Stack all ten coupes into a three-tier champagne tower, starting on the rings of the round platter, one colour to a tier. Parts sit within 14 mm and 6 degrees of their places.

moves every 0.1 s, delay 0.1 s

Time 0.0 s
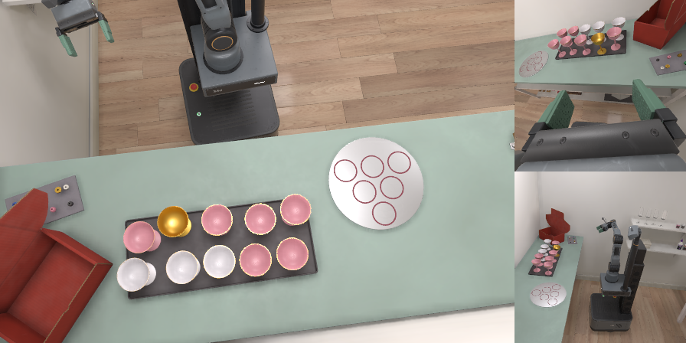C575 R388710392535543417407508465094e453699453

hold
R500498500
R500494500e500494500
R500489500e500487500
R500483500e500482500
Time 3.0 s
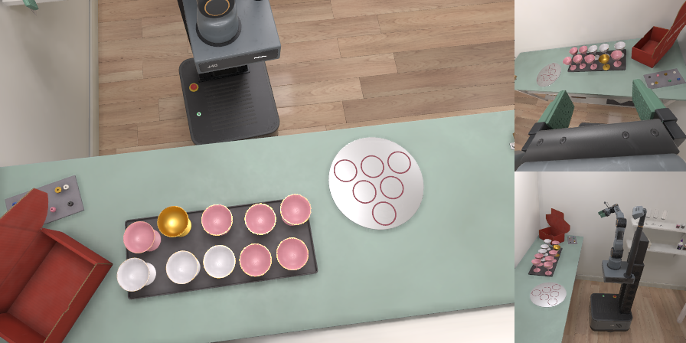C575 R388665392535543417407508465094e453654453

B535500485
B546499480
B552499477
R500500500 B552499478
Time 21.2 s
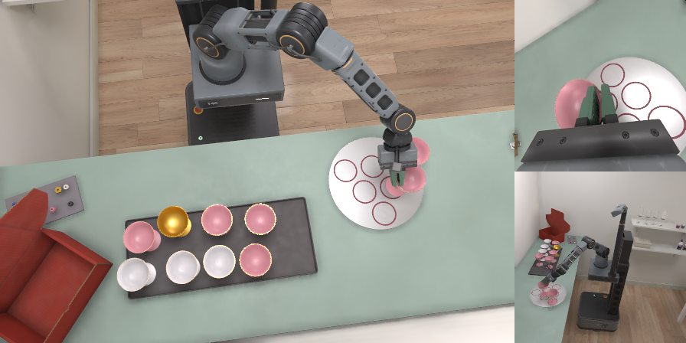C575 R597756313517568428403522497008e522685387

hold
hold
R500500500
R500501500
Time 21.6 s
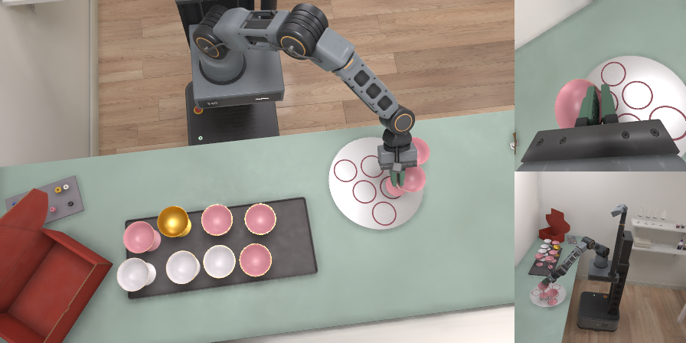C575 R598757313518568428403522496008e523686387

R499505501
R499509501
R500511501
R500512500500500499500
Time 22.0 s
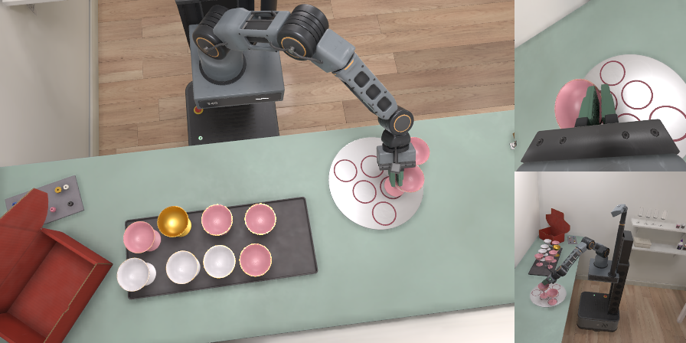C575 R597759313518568429403522497008e523687387

R500510500
R500506500500500500512
R500502500
hold
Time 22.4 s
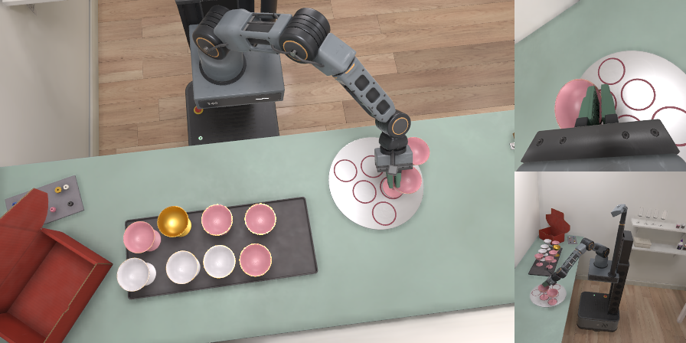C575 R598764313518568428403523497008e524689386

hold
hold
hold
R498494503
R495486506501500500500
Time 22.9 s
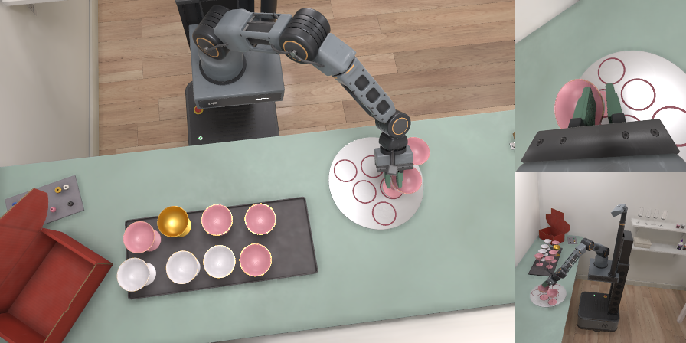C575 R598764313518567428403523497020e524689386

R490480508
R482478508500501500500
R468481504500504500500
R455486498501506500500
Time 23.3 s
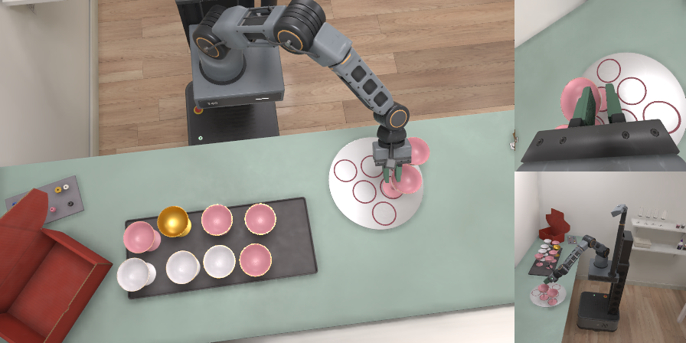C575 R593756317518568429403523497020e520681389

R448492493501509500500
R446496491501511500500
R445499490501511501500
R444501489501512501500
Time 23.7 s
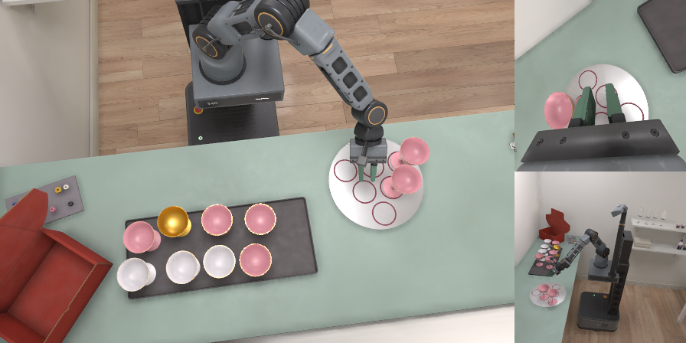C575 R572752315509569428403523510020e509671391

R444502489501513500500
R444501490501513500500
R444501490501513500500
R444501490501513500500
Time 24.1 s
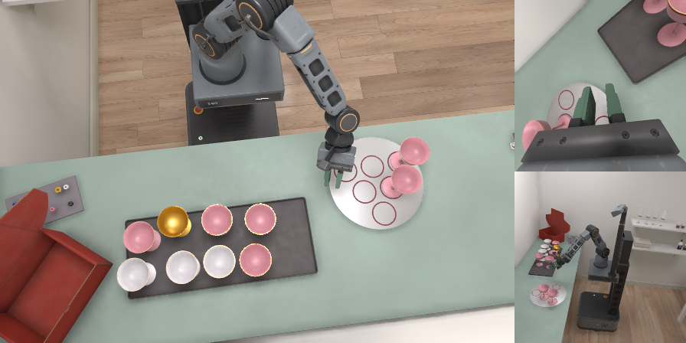C575 R547752310496570428407523527020e499665391

R445501490501514500500
R445501490501515500500
R445501490501515500500
R446500490501515500500
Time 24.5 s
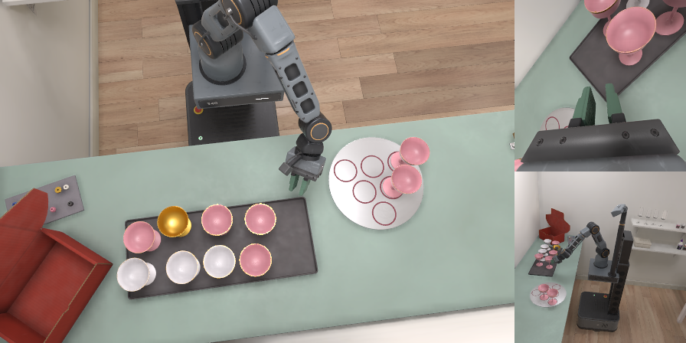C575 R522752306482571432415523547020e491662391

R451500492501513500500
R458501493500511500500
R471501495500508501500
R483500497500505501500
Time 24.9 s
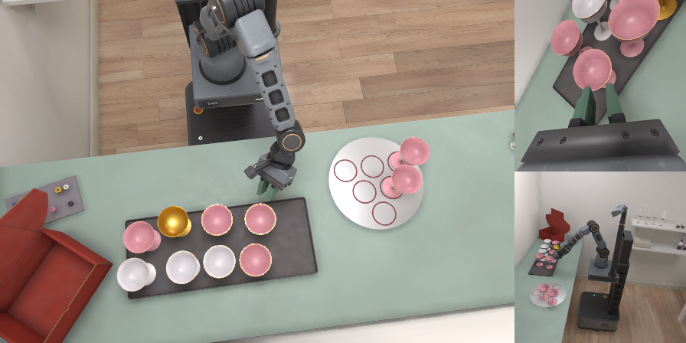C575 R500753303469572437426523563020e485661389

R492499499500503500500
hold
hold
hold
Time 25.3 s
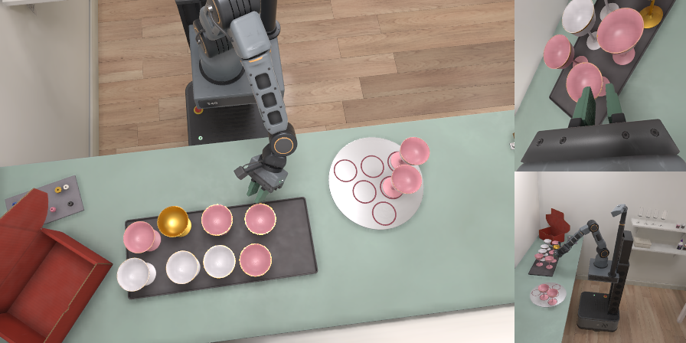C575 R495753302466572439429522567020e483661389

hold
R499505495500499500500
R497511490500498500500
R493517485
R490520483
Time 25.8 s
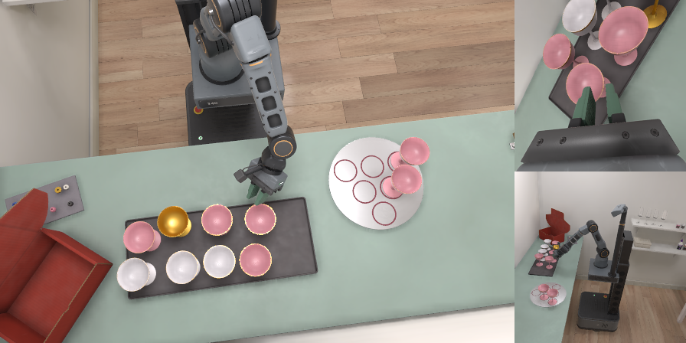C575 R495755300466572439428522566020e484662387

R491519484
R493515487499501500480
R495509491
R497506495500501500500
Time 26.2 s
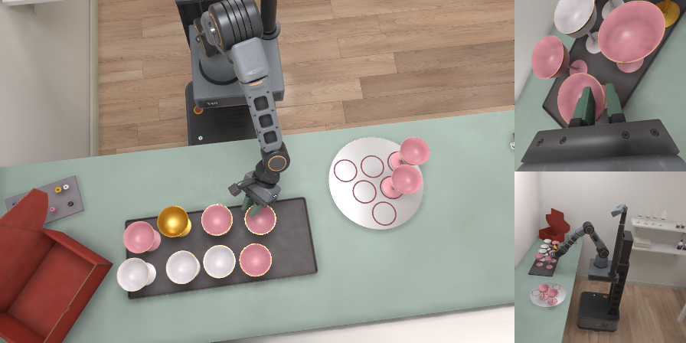C575 R491763293466571439428523566020e485667378

hold
hold
R500501500
hold
hold
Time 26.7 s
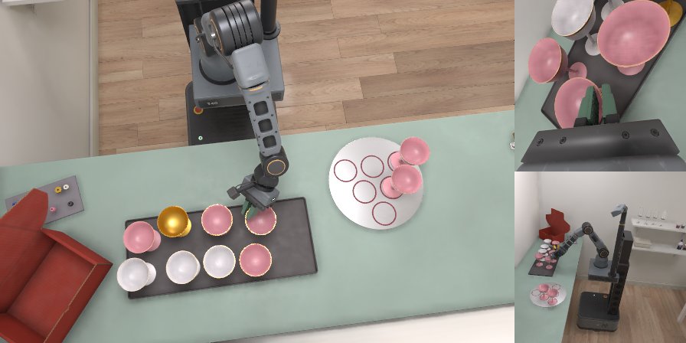C575 R490764292465571439429523566010e485668377

R500496500
R500491500
R504482502500499500500
R511476505500497500500
